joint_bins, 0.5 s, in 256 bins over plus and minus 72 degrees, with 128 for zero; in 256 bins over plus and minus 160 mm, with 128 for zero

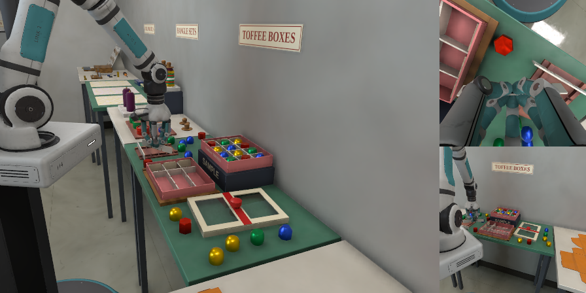R joints -48 12 128 1 40 -47, 329 305 75, 0 1 -100, -7 100 1, 4, tips 0 -14 145, 12 -5 146, 6 8 148, -4 5 149, -10 -4 147. Torso joints 605. Base. Camera 631 -783 473, -6 94 -34, 100 8 3

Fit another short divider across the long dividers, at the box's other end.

158 125 131 128 127 48 5 128 128 128 128 128 128 128 128 128 128 128 128 128 128 128 128 128 128 128
